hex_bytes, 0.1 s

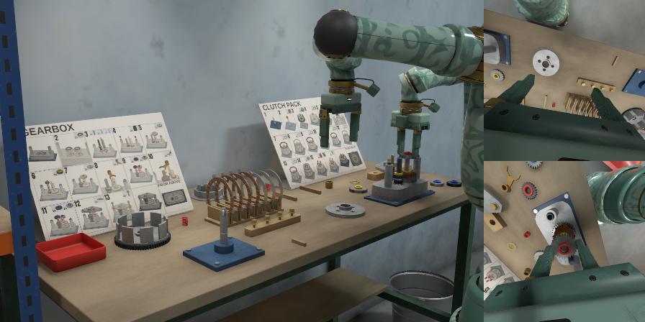R 504 328 1593, 0 100 -1, 52 -1 -85, 45. L 251 248 1361, -1 100 0, -74 0 -67, 110. Base. Camera 466, 0 22 98, 100 0 0

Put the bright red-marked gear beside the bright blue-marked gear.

8D880B7A6800800800AD9800800800800800800000800800800
